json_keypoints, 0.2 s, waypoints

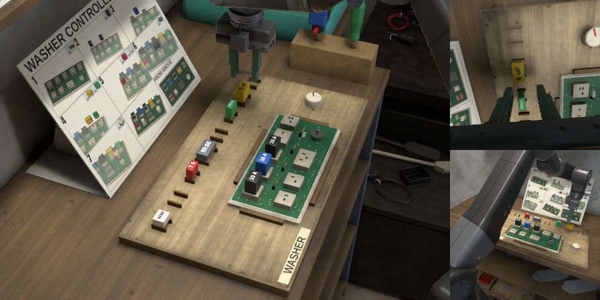R 716 32 114, 0 0 -100, -90 -43 0, 35. Base. Camera -119 851 918, 56 -51 -66, -67 -74 0
{"arm": {"points": [716.4, 32.2, 234.3, 740.7, 44.1, 114.2, 691.3, 20.5, 114.4]}, "base": [0.0, 0.0, 0.000]}

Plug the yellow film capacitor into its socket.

{"arm": {"points": [735.0, 20.6, 208.3, 759.6, 32.4, 88.3, 710.4, 8.4, 88.3]}, "base": [0.4, -0.7, 0.000]}
